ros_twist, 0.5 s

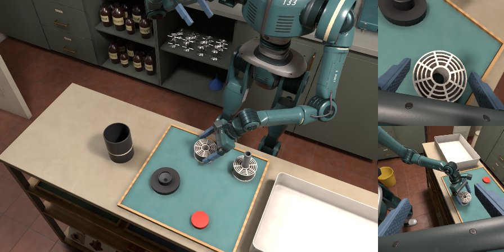R 324 -169 1274, 18 82 -54, 97 -5 25, 110. L 534 7 899, 44 -54 -71, -77 -63 0, 100. Base. Camera 1188 380 1932, -53 -36 -77, -57 82 1

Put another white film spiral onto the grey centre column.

right_twist: {linear: {x: 0.000, y: 0.000, z: 0.000}, angular: {x: 0.00, y: 0.00, z: 0.00}}
right_gripper: {position: 0.110}
left_twist: {linear: {x: 0.003, y: -0.001, z: -0.035}, angular: {x: 0.00, y: 0.00, z: 0.00}}
left_gripper: {position: 0.100}
cmd_vel: {linear: {x: 0.000, y: 0.000}, angular: {z: 0.000}}
